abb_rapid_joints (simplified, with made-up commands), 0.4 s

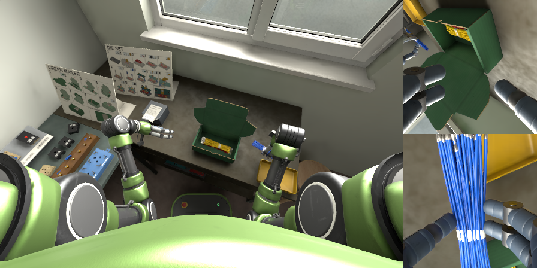R joints 19 -12 135 -10 -91 -164, 371 -332 865, -8 8 -99, -78 61 12, 25, tips 0 -21 144, 12 22 146, -12 20 146. L joints 18 -5 126 29 -97 -122, 445 162 916, 8 -85 -53, 64 45 -63, 50, tips 0 34 146, 12 -33 146, -12 -32 146. Torso joints 570. Base. Head 0 62. Camera 96 0 1557, 47 0 -88, 0 -100 0
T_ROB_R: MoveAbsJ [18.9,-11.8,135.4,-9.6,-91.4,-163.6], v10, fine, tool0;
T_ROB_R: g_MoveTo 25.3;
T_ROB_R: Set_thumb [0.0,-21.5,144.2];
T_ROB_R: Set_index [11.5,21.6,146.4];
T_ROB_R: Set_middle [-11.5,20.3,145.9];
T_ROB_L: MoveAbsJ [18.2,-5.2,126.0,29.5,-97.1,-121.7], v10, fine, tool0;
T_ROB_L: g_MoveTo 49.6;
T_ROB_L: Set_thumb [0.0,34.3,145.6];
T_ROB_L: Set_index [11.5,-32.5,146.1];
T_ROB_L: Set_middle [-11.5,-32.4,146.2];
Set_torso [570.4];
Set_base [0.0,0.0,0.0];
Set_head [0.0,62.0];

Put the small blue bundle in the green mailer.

T_ROB_R: MoveAbsJ [-6.9,-13.1,137.2,-19.3,-96.5,-150.7], v300, fine, tool0;
T_ROB_R: g_MoveTo 10.5;
T_ROB_R: Set_thumb [0.0,-11.7,141.0];
T_ROB_R: Set_index [11.5,13.5,143.8];
T_ROB_R: Set_middle [-11.5,12.4,143.6];
T_ROB_L: MoveAbsJ [18.2,-5.2,125.9,29.5,-97.1,-121.6], v10, fine, tool0;
T_ROB_L: g_MoveTo 49.5;
T_ROB_L: Set_thumb [0.0,34.2,145.7];
T_ROB_L: Set_index [11.5,-32.8,146.2];
T_ROB_L: Set_middle [-11.5,-31.9,146.1];
Set_base [-0.1,0.1,0.0];
